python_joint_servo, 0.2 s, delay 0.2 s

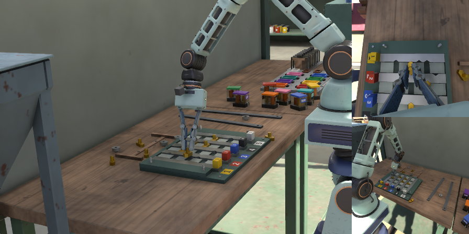R joints -5 38 7 107 30 39 -119, 480 187 951, -7 37 -93, 97 26 3, 12. Torso joints 439. Base. Camera -335 1634 1539, 49 -83 -28, -87 -49 -6
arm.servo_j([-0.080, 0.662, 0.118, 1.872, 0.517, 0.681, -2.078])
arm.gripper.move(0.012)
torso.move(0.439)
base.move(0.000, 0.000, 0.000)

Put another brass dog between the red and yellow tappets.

arm.servo_j([-0.073, 0.681, 0.124, 1.868, 0.516, 0.670, -2.094])
arm.gripper.move(0.000)
